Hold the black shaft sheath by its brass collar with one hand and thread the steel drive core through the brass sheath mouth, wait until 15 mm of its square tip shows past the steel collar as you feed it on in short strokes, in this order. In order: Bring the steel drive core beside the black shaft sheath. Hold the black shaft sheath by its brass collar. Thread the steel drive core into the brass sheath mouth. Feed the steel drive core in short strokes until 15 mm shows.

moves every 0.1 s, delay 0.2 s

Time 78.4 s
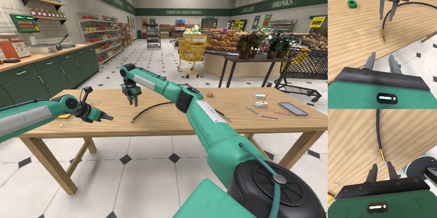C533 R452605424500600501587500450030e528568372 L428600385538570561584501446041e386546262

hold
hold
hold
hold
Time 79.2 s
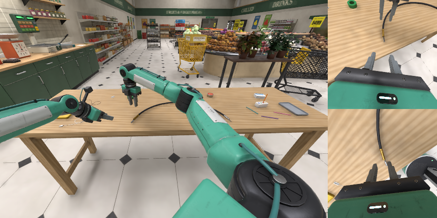C533 R452605424500600501587500450030e528568372 L428600385538570561584501446041e386546262

hold
hold
hold
hold
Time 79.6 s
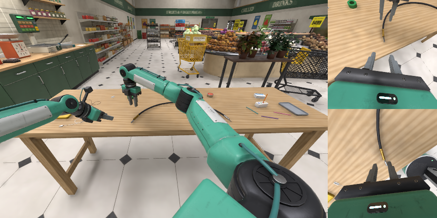C533 R452605424500600501587500450030e528568372 L428600385538570561584501446041e386546262

hold
hold
hold
hold
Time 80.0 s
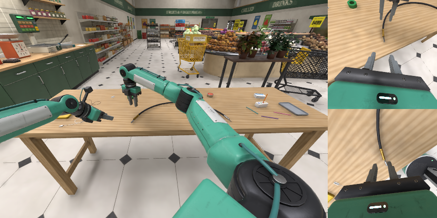C533 R452605424500600501587500450030e528568372 L428600385538570561584501446041e386546262

done
